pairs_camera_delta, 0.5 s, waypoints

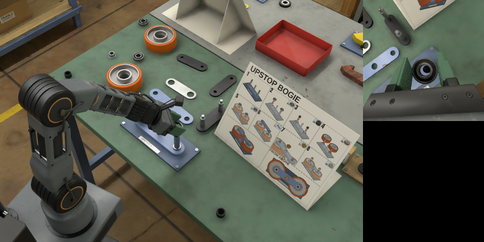R -14 13 1378, 68 29 67, 28 74 -61, 46. Base. Camera 1229, 0 -63 -78

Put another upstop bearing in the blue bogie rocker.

position x=+2 y=+9 z=+8 rotation rx=+0.0 ry=+0.2 rz=+0.3 grip=-13
